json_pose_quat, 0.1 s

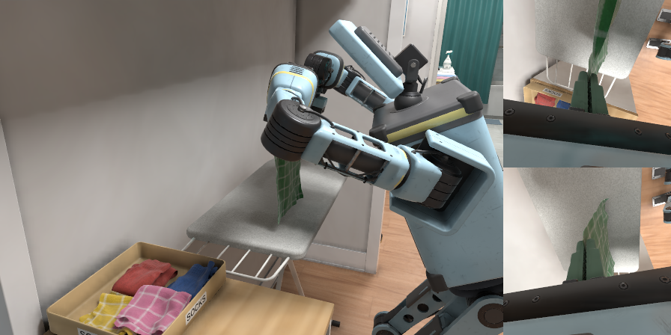R 421 -136 1148, 23 -2 -97, -97 8 -23, 2. L 443 79 1139, 25 -3 -97, -96 9 -25, 2. Base. Camera 179 1155 1466, 29 -90 -33, -95 -30 -1
{"right": {"position": [0.421, -0.136, 1.148], "rotation": [0.081, -0.671, 0.732, -0.086], "gripper": 0.002}, "left": {"position": [0.443, 0.079, 1.139], "rotation": [0.083, -0.666, 0.735, -0.095], "gripper": 0.002}, "base": [0.000, 0.000, 0.000]}

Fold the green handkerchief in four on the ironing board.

{"right": {"position": [0.432, -0.137, 1.149], "rotation": [0.081, -0.671, 0.731, -0.093], "gripper": 0.000}, "left": {"position": [0.454, 0.078, 1.139], "rotation": [0.084, -0.666, 0.735, -0.097], "gripper": 0.001}}
